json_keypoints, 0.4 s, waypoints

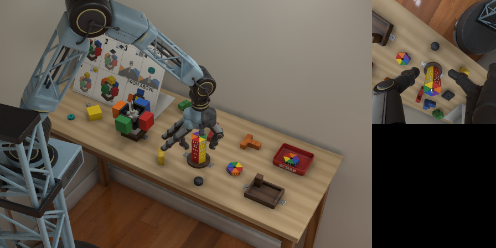R 370 -475 148, 1 0 -100, -34 94 0, 69, tips 0 -47 176, 30 124 157, 0 45 178, -30 123 159. Camera -988 -895 1475, 71 25 -66, 33 -94 0
{"arm": {"points": [369.4, -475.2, 267.9, 385.1, -517.4, 148.0, 355.1, -433.3, 147.7], "thumb": [0.0, -47.4, 176.0], "index": [30.3, 124.2, 157.4], "middle": [0.0, 45.1, 178.3], "ring": [-30.3, 122.6, 159.0]}}

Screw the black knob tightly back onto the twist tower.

{"arm": {"points": [326.8, -491.0, 194.2, 343.4, -533.0, 74.2, 310.1, -449.1, 74.2], "thumb": [0.0, -48.3, 176.0], "index": [30.3, 124.3, 157.8], "middle": [0.0, 45.5, 178.3], "ring": [-30.3, 124.8, 157.6]}}
